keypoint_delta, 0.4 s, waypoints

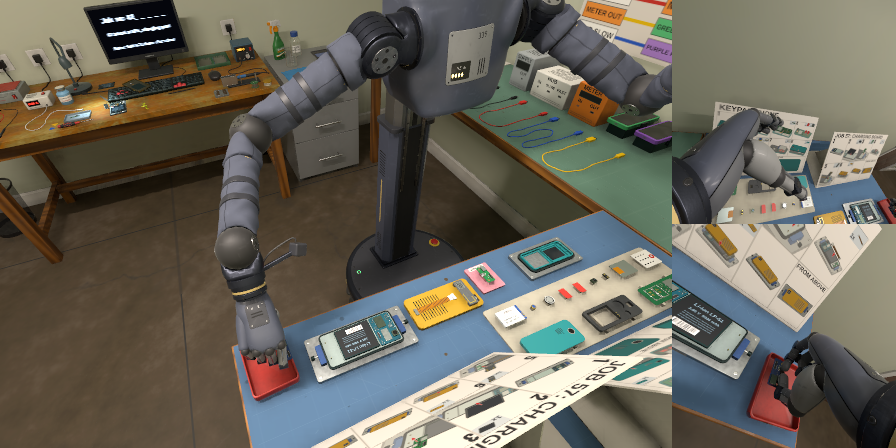R -141 634 315, 1 100 -3, 34 -3 -94, 0, tips 18 36 106, 19 55 109, 6 45 63, -10 43 56, -22 42 51. L 565 282 453, -74 55 -38, -49 -5 87, 96, tips 15 12 123, 21 -106 124, 4 -106 125, -13 -107 122, -28 -104 102. Base. Camera 680, -4 69 72, 100 5 0

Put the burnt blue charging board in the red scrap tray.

R474510495500501501500501501t500507496i501492495m500500500r500500500l501499501 L500500500 B500500500
